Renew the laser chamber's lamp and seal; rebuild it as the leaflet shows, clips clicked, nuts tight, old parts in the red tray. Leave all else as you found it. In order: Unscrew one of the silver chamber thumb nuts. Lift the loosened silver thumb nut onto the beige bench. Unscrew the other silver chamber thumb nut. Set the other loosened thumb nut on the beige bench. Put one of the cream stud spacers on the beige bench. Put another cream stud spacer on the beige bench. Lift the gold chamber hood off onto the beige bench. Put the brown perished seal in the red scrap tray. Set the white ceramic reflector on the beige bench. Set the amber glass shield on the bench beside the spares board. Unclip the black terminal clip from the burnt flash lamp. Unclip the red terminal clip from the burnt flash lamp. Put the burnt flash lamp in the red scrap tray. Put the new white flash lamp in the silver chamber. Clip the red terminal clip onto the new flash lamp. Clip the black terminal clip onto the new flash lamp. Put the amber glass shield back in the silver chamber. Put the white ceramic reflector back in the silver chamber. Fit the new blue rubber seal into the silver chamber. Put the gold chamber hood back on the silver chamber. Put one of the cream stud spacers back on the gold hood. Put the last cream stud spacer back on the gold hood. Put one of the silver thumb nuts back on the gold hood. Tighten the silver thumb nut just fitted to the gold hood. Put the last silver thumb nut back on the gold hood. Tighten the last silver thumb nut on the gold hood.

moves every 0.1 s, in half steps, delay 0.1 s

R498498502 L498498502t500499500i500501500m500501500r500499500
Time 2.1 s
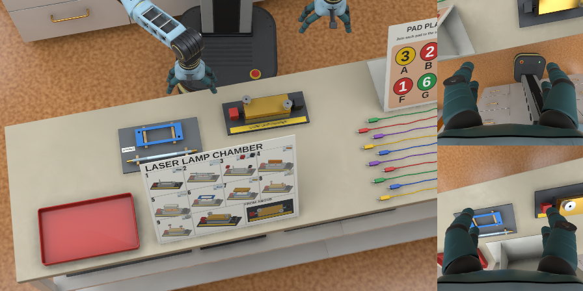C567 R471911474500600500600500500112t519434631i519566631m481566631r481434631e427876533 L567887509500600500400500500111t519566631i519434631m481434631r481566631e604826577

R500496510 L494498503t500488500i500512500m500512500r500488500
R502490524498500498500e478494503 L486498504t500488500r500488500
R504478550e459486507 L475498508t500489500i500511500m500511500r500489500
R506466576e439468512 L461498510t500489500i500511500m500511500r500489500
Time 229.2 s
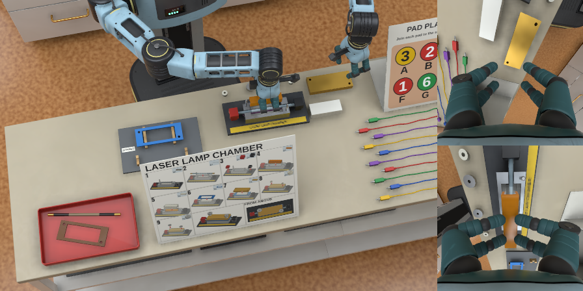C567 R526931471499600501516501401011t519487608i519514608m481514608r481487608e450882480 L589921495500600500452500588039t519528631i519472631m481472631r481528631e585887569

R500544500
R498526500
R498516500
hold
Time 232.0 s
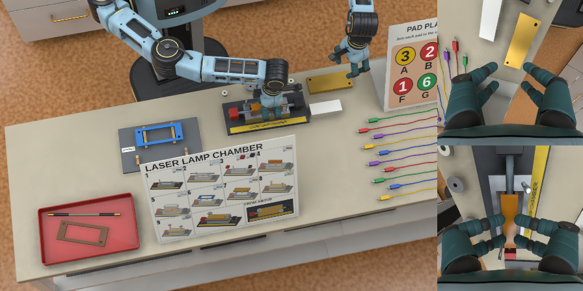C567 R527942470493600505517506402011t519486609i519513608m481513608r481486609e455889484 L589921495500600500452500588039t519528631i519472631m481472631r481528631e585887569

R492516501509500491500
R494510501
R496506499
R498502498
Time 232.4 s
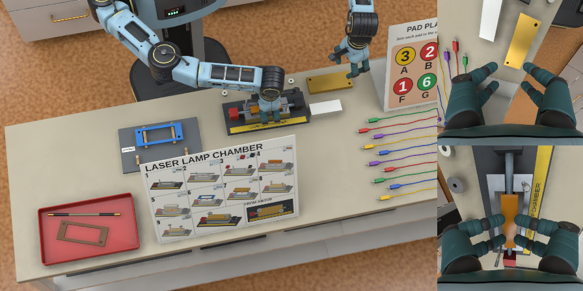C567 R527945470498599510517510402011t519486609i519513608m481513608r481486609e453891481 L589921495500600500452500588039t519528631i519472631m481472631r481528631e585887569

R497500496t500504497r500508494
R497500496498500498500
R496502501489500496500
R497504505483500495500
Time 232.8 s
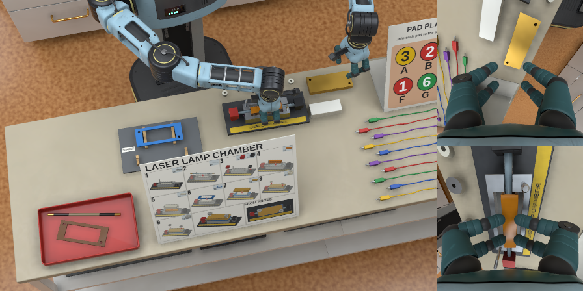C567 R527945470498599510517510402011t519486609i519513608m481513608r481486609e452891481 L589921495500600500452500588039t519528631i519472631m481472631r481528631e585887569

R497504505481500497500
R497504505488500498500
hold
hold
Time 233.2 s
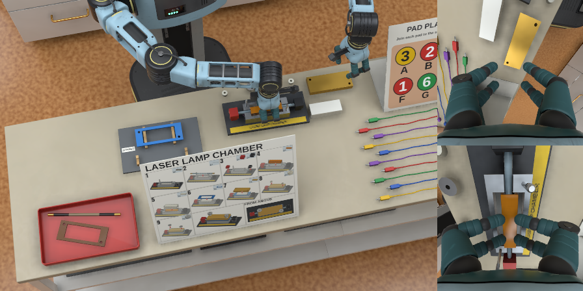C567 R527946470500600501517501401011t519486609i519513608m481513608r481486609e451890479 L589921495500600500452500588039t519528631i519472631m481472631r481528631e585887568

hold
hold
Rt500502498i500497498m500496497r500504497 Lt500505500i500494500m500495500r500505500
Rt500500501i500499500m500500499r500501500
Rt500498500i500502500m500502500r500498500
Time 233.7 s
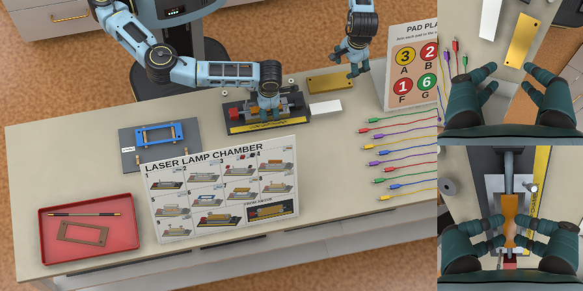C567 R527946470500600500517500401011t519486609i519513608m481513608r481486609e450890479 L589921495500600500452500588044t519530631i519470631m481470631r481530631e585887569

Rt500495500i500505500m500505500r500495500
Rt500493500i500507500m500507501r500493500 Li500499500
Rt500495500
hold
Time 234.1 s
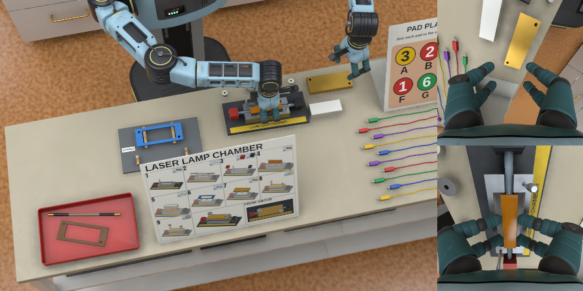C567 R527946470500600501517501401022t519480609i519518609m481518609r481481609e450890479 L589921495500600500452500588049t519533631i519467631m481467631r481532631e585887569

hold
R496496503
R496492503
R496480503 L493502495500502500500
R498464500 L485510484500508500500
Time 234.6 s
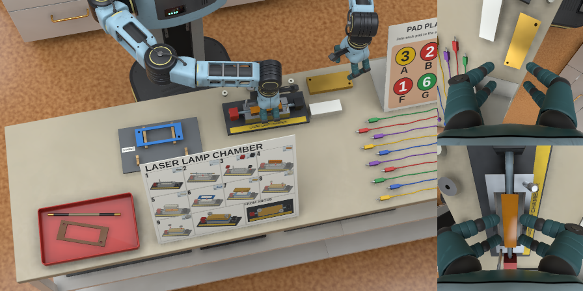C567 R527946470500600501517501401026t519479609i519520609m481520609r481479609e450890479 L589921495500600500452500588049t519533631i519467631m481467631r481532631e585887569

R496440501 L472522466500514500500
R492414499 L459536446500520500500
R472406501 L448548429500524500500
R439418502 L441554420500526500500
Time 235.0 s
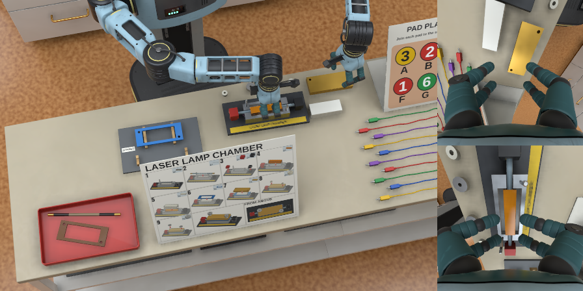C567 R526936470500600500517500401026t519479609i519521609m481520609r481479609e450886479 L585926489500600500460500591049t519533631i519467631m481467631r481532631e584887564

R405442501498500500500 L443552424500528498500
R378464499 L451542437498528498500
R360478500 L464530455498524498500
R354486501e363492453 L475518472498520500500
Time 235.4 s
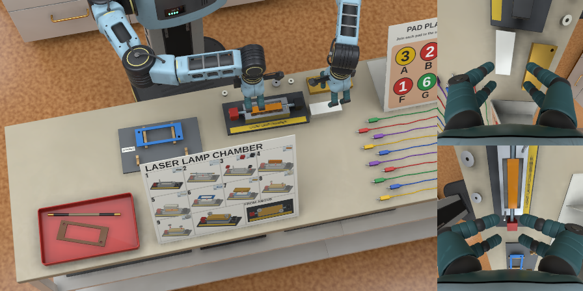C567 R512926470501600499517499401026t519479609i519521609m481521609r481479609e438881472 L576934476500600501474499597050t519533631i519467631m481467631r481532631e581889553

R353488503 L485512482498514500500
R352490501 L490506489
R352490501 L493504495
R352490501
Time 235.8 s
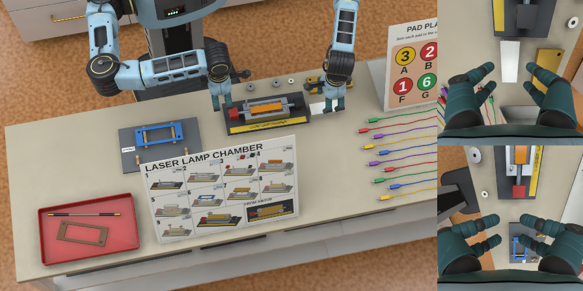C567 R488924470501600499517498401026t519479609i519521609m481521609r481479609e415879465 L574936473500600500482500598050t519533631i519467631m481467631r481532631e580890549

R352490501
R352490501
R352492501503502504500
R352492501
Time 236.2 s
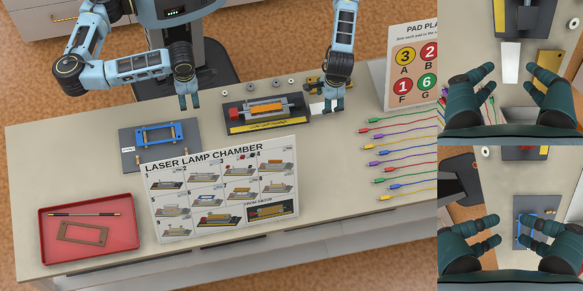C567 R465922470501600499517499401026t519479609i519521609m481521609r481479609e391881466 L574936473500600500482500598050t519533631i519467631m481467631r481532631e580890549

R366492501e379512554
R389494502e403510552
R423496502e437506538
R458498503
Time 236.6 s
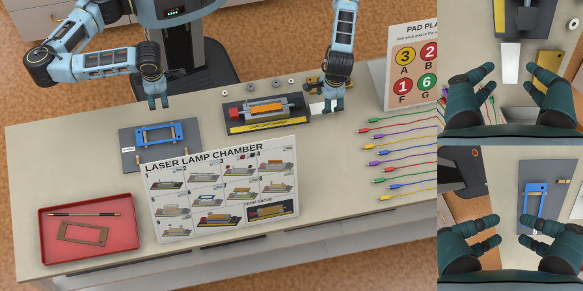C567 R442921470501600500516500401026t519479609i519521609m481521609r481479609e368884476 L573936473500600500482500598050t519533631i519467631m481467631r481532631e580890549

hold
R496500501500500502500
hold
hold
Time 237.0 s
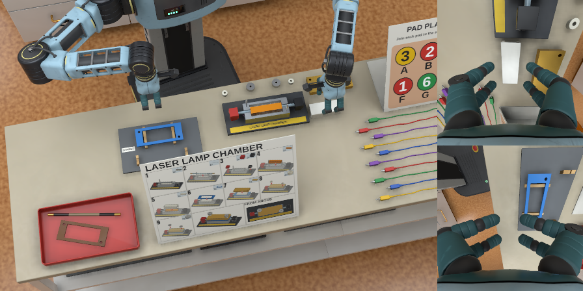C567 R440921470500600500516500401026t519479609i519521609m481521609r481479609e366884477 L574936473500600500482500598050t519533631i519467631m481467631r481532631e580890549

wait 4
R500500502
hold
hold
L498514502
L498532502
L498548502
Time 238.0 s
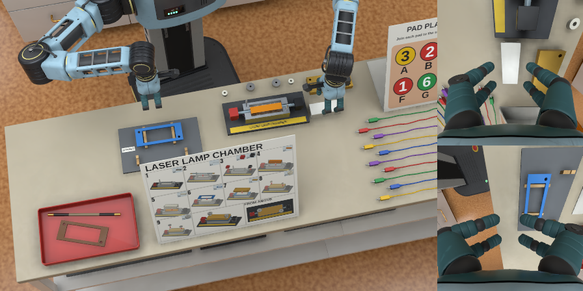C567 R441921470500600500516500401026t519479609i519521609m481521609r481479609e366884477 L573938473500600500482500598050t519533631i519467631m481467631r481532631e580891549

L498556502
L498548502
L498536502
L500520502
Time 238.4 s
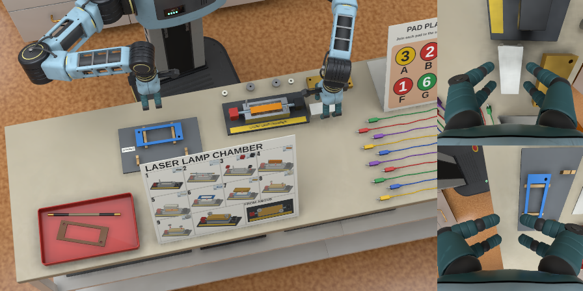C567 R441921470500600500516500401026t519479609i519521609m481521609r481479609e366884477 L573946473500600500482500598050t519533631i519467631m481467631r481532631e580893549

L498512502
hold
L498502502
hold
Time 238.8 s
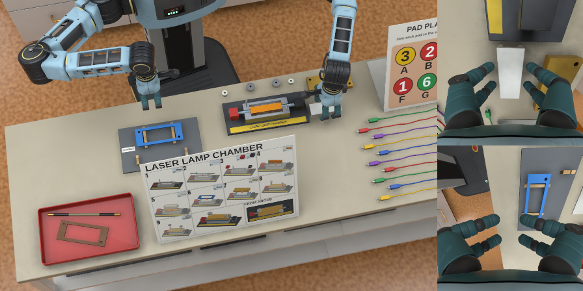C567 R441921470500600500516500401026t519479609i519521609m481521609r481479609e366884477 L573948473500600500482500598050t519533631i519467631m481467631r481532631e580894549

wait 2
Lt500489500i500511500m500511500r500490500
Lt500497500i500505499m500505500r500495500
Lt500497500i500504500
Lt500495500i500505500m500505500r500495500
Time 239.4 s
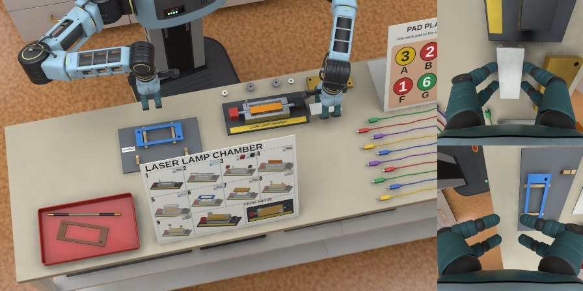C567 R441921470500600500516500401026t519479609i519521609m481521609r481479609e366884477 L573948473500600500482500598038t519528631i519473631m481473631r481527631e580894550

Lt500495500
Lt500498500i500502500m500502500r500498500
Lt500496499i500507498m500507498r500494499
Lt500492498i500514496m500513496r500488497
Lt500489496i500518494m500517494r500483494
Li500517495r500484495
Lt500490497i500516495m500516495
hold
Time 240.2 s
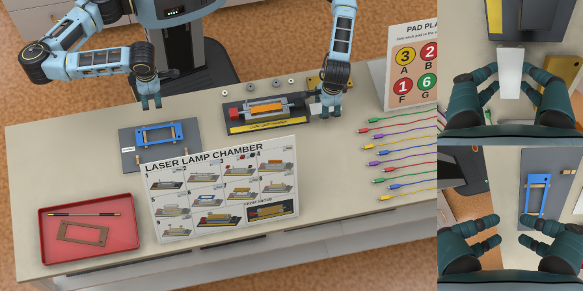C567 R441921470500600500516500401026t519479609i519521609m481521609r481479609e366884477 L573948473500600500482500598033t519525630i519475631m481475631r481524631e580894550

L498486502
L498468502
L498438500
R498498502 L494404501
L476384500
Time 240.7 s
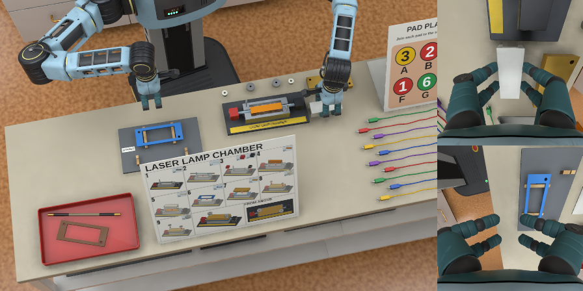C567 R441921470500600500516500401026t519479609i519521609m481521609r481479609e366884477 L573944473500600500482500598033t519525630i519475631m481475631r481524631e580893550

L447380498
L415400498500502500500e483458470
L388428496
L369452495
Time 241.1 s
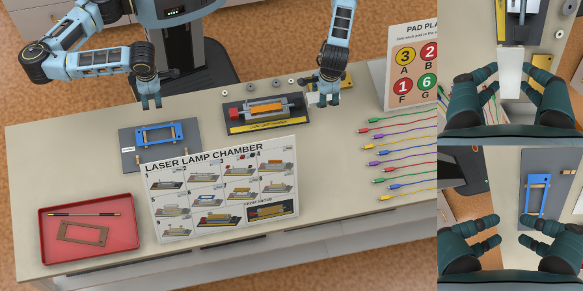C567 R441921470500600500516500401026t519479609i519521609m481521609r481479609e366884477 L567926472500600499482501598033t519525630i519475631m481475631r481524631e579887547

L359468494
L355476495
L357486495
L374504496
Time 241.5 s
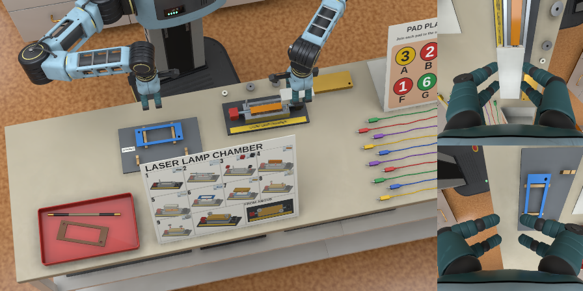C567 R441921470500600500516500401026t519479609i519521609m481521609r481479609e367884477 L545920471501600499482501598033t519525630i519475631m481475631r481524631e575883540

L404528497
L439554500
L472572502
L488572502
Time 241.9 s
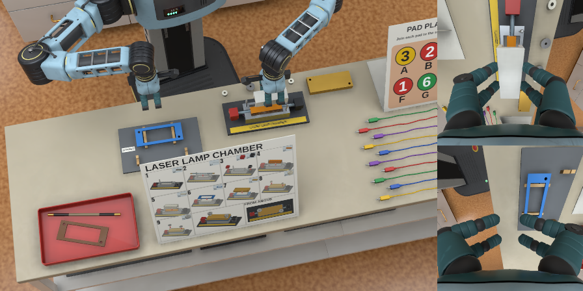C567 R440921470500600500516500401026t519479609i519521609m481521609r481479609e366884477 L527924470501600500482501598033t519525630i519475631m481475631r481524631e570885532

L498558502e505516503
L498538502e502508502
L499520504e500502500
L498510502e500508498
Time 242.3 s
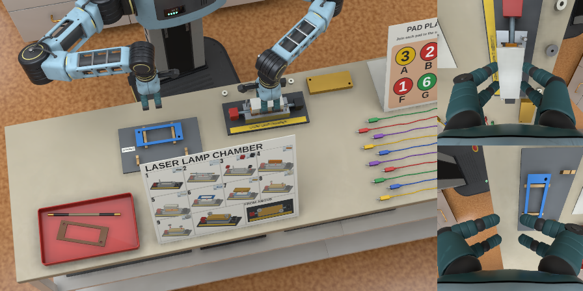C567 R441921470500600500516500401026t519479609i519521609m481521609r481479609e366884477 L527933470500600500482500598033t519525630i519475631m481475631r481524631e570887533

Le500502500
hold
hold
hold
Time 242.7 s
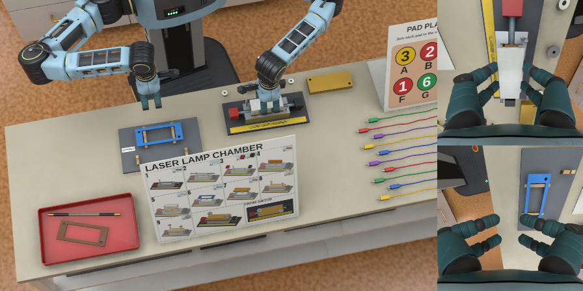C567 R441921470500600500516500401026t519479609i519521609m481521609r481479609e366884477 L527935470500600500483500598033t519525630i519475631m481475631r481524631e570887533

hold
hold
hold
L503498504
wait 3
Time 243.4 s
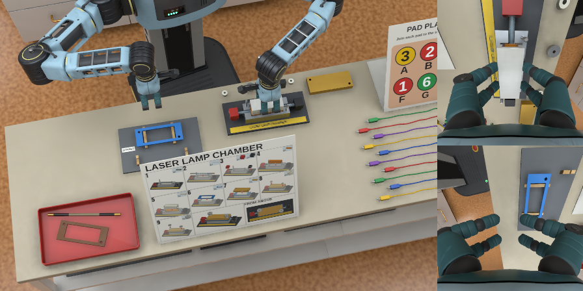C567 R441921470500600500516500401026t519479609i519521609m481521609r481479609e367884477 L527935470500600500483500598033t519525630i519475631m481475631r481524631e571887533

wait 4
L498502502503500491500
L496506503504500487500
L496510503502500488500
L496510503501500492500
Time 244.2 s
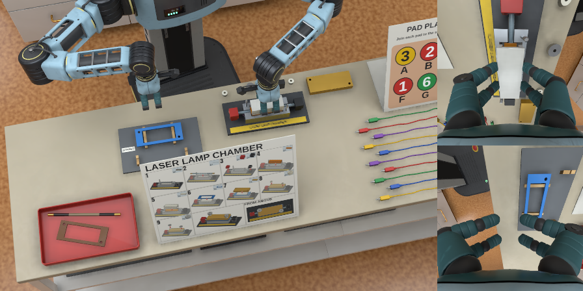C567 R441921470500600500516500401026t519479609i519521609m481521609r481479609e367884477 L527936470504600501483500598033t519525630i519475631m481475631r481524631e570887532

L498508502
L496506503
L498508502
L498510502499500504500
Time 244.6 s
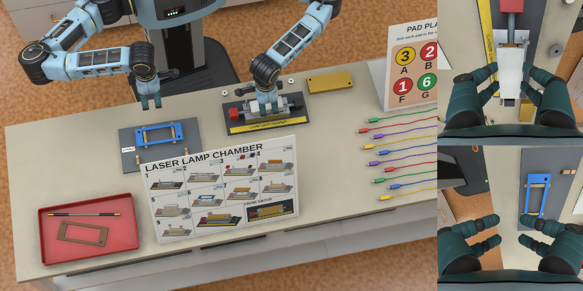C567 R441921470500600500516500401026t519479609i519521609m481521609r481479609e367884477 L526937470507600501483500598033t519525630i519475631m481475631r481524631e569887531

L502512502497500509500
L505514503496500513500
L505512503498500511500
L503510504
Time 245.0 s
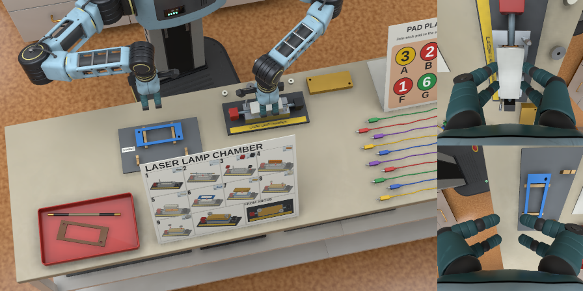C567 R441921470500600500516500401026t519479609i519521609m481521609r481479609e366884477 L527940470502600500483500598033t519525630i519475631m481475631r481524631e570889532

L500506502
L500502502
hold
hold
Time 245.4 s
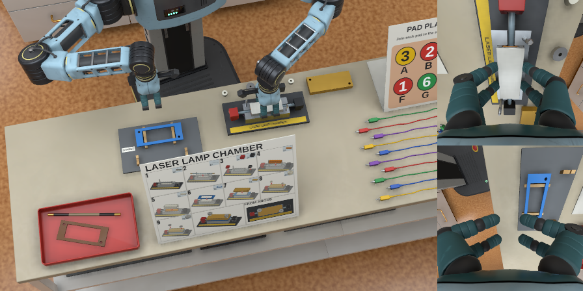C567 R441921470500600500516500401026t519479609i519521609m481521609r481479609e366884477 L527941471500600500483500598033t519525630i519475631m481475631r481524631e571890533

Rt500500501i500501501m500501501r500500501
Rt500495507i500506507m500506507r500495507
Rt500482517i500519518m500519518r500481518
Rt500468520i500535521m500535521r500466521
Rt500464514i500535515m500535515r500465515
Rt500476506i500528506m500528506r500472506 Lt500491498r500484495
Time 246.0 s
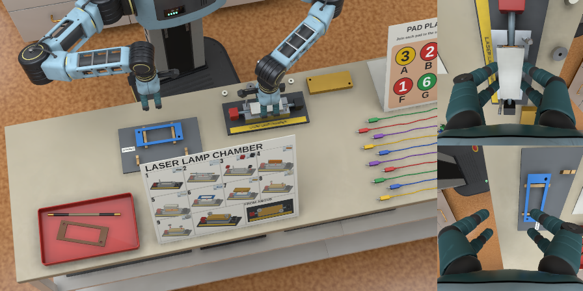C567 R441921470500600500516500401076t519453629i519545629m481545629r481455629e367884477 L527941471500600500483500598033t519525630i519475631m481475631r481524631e571890533

Rt500487500m500515500
hold
hold
R502510489t500505500i500494500m500495500r500506500 Lt500493498i500512496m500512497r500488496
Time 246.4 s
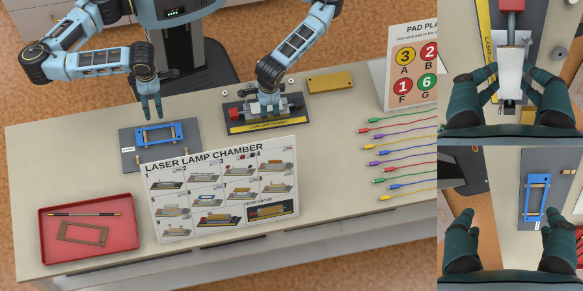C567 R441921470500600500516500401112t519434631i519566631m481565631r481434631e367884477 L527941471500600500483500598033t519525631i519475631m481475631r481524631e571890533

R506524473t500512500i500488500m500488500r500512500 Lt500498499i500504499m500504499r500496499
R511546445t500512500m500488500 L500494502t500501500i500499500m500499500r500501500
R515564427500498500500t500511499i500490499m500489499r500510499 L500488502t500503500i500497500m500497500r500503500
R514566423t500511499i500490499m500489499r500510499 L500472502t500505500i500495500m500495500r500505500
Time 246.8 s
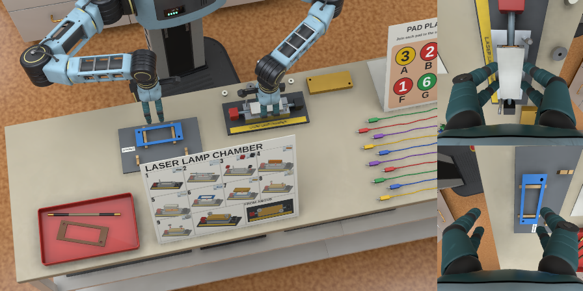C567 R442926464500600501516501401093t519446631i519555632m481554631r481445632e367886476 L527941471500600500483500598036t519526631i519474631m481474631r481526631e571890533

R514560433t500505500i500489500m500490500r500511500e516512487 L503456504t500507500i500492500m500493500r500507500
R508544452t500505500i500495500m500495500r500504500e515510490 L511438508500498500500t500505500i500494500m500495500
R507528468496498499500i500495500m500496500r500505500e507504495 L529428514500494502500i500497500r500503500
R503516481t500509500i500489500m500488500r500511500 L561436527500488500500
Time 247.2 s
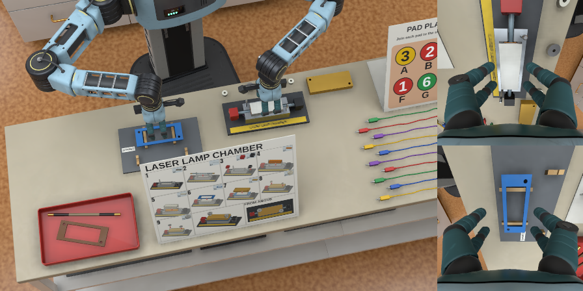C567 R444935453500600501517501401074t519455631i519545631m481545631r481454631e370888474 L528934471500600500482500598049t519533631i519467631m481468631r481532631e571887534

R502508489t500501500i500498500m500498500r500503500 L593454538500484500500
Rm500501500 L617470548500482500500
R502500500 L628480552502482500500
Rt500499500 L632484554502482500500
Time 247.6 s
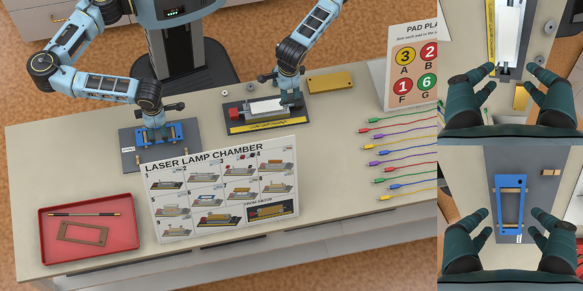C567 R444937451500600500518500402068t519457631i519542631m481541631r481459631e371889473 L543926477500600499474501596050t519533631i519467631m481467631r481533631e576885542

L632486554502482500500
Rr500499500 L632486554502482500500
L633488556502482498500
L633488556502482498500e515498566
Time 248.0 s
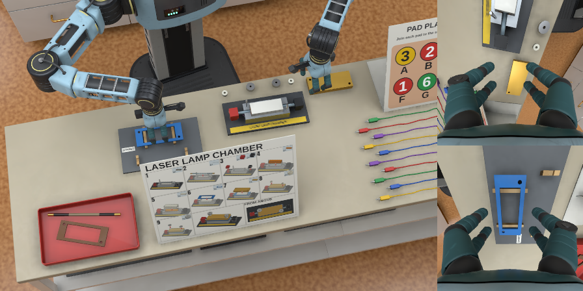C567 R444937451500600500518500402070t519457631i519543631m481542631r481458631e371889473 L564924485499600500464500593050t519533631i519467631m481467631r481533631e582887556

L626488553500482498500
L609488545500484498500
L583492535500488498500
L550494522
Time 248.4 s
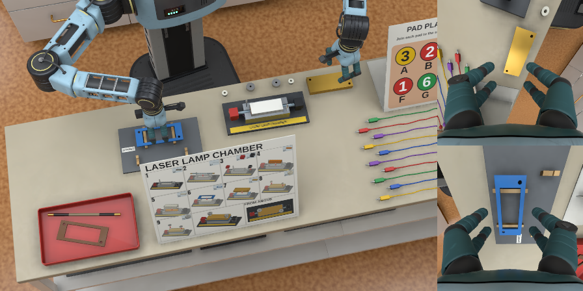C567 R444937451500600500518500402070t519457631i519543631m481542631r481457631e371889473 L584922493499600499455500590050t519533631i519467631m481467631r481533631e584887567

L524498510502496498500
hold
hold
hold
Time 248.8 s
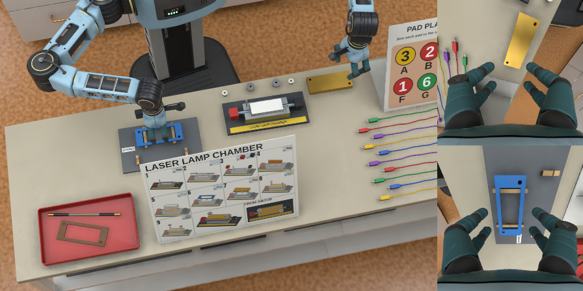C567 R444937451500600500518500402070t519457631i519543631m481542631r481457631e371889473 L589921495500600500453500588050t519533631i519467631m481467631r481533631e585887569

L498498502
hold
hold
L498498500
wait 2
R498516500500502500500
R496532501500504500500
R496550501
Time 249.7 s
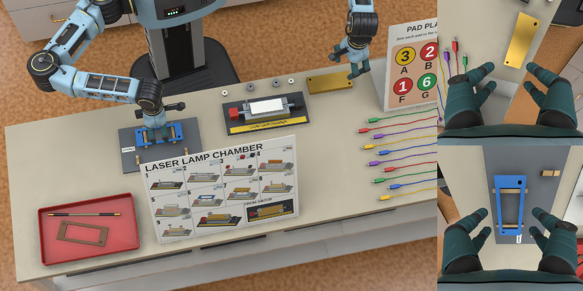C567 R444937451500600500517500402070t519457631i519543631m481542631r481457631e371889473 L589921495500600500453500588050t519533631i519467631m481467631r481533631e585887569

R496554501
R498548502
R498534502
R498522502 L498498502
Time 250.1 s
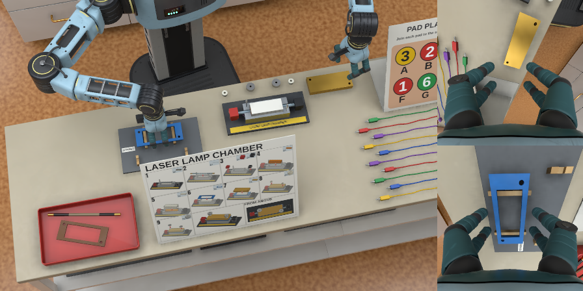C567 R444946451500600500516500401070t519457631i519543631m481542631r481457631e371892473 L589921495500600500453500588050t519533631i519467631m481467631r481533631e585887569

R498514500
hold
hold
hold
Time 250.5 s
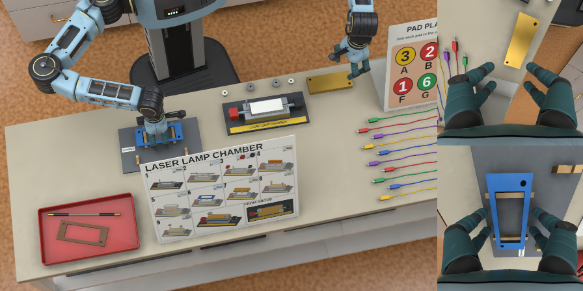C567 R444949451500600500516500401070t519457631i519543631m481542631r481457631e370893473 L589921495500600500453500588050t519533631i519467631m481467631r481533631e585887569

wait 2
Rt500506500i500495500m500495500r500510500
hold
Rt500505500i500495500m500495500r500504500
Rt500505500i500495500m500495500r500504500
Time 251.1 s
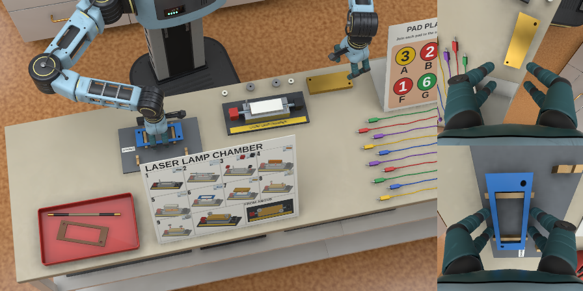C567 R444949451500600500516500401061t519462631i519539631m481539631r481464631e370893473 L589921495500600500453500588050t519533631i519467631m481467631r481533631e585887569

Rt500505500i500495500m500495500
Rt500501500i500499500m500499500r500501500
Rt500504499i500493499m500492499r500508498
Rt500508499i500486498m500486498r500515497
Rt500511498i500482497m500481497r500518496
Rr500517497
Rt500510499
hold
R498488502
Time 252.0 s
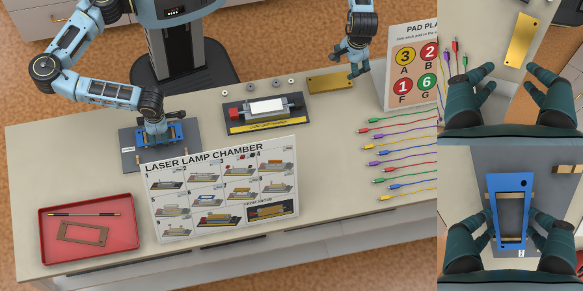C567 R444949451500600500516500401054t519466630i519536631m481536631r481466631e370893473 L589921495500600500453500588050t519533631i519467631m481467631r481533631e585887569

R498470502
R503442504
R509412505
R528398508
